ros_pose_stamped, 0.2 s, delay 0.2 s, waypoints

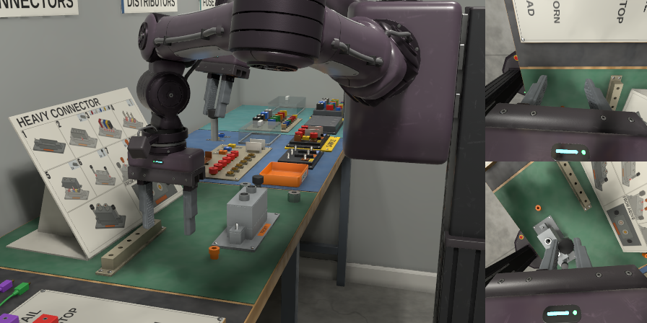R 402 15 257, 13 24 -96, 88 -47 0, 24. L 372 322 132, 0 0 -100, 100 -9 0, 63. Base. Camera 11 1108 464, 28 -92 -26, -96 -29 0
right_pose: {position: {x: 0.4015, y: 0.0155, z: 0.2569}, orientation: {x: -0.848, y: -0.512, z: -0.117, w: 0.070}}
right_gripper: {position: 0.0244}
left_pose: {position: {x: 0.3715, y: 0.3221, z: 0.1316}, orientation: {x: -0.740, y: -0.673, z: 0.002, w: 0.001}}
left_gripper: {position: 0.0629}
base: {forward: 0.0000, left: 0.0000, turn_left: 0.000}

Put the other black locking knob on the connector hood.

right_pose: {position: {x: 0.3493, y: 0.0666, z: 0.1887}, orientation: {x: -0.848, y: -0.513, z: -0.118, w: 0.070}}
right_gripper: {position: 0.0010}
left_pose: {position: {x: 0.3716, y: 0.3214, z: 0.1317}, orientation: {x: -0.739, y: -0.674, z: 0.000, w: 0.002}}
base: {forward: 0.0001, left: -0.0003, turn_left: 0.000}
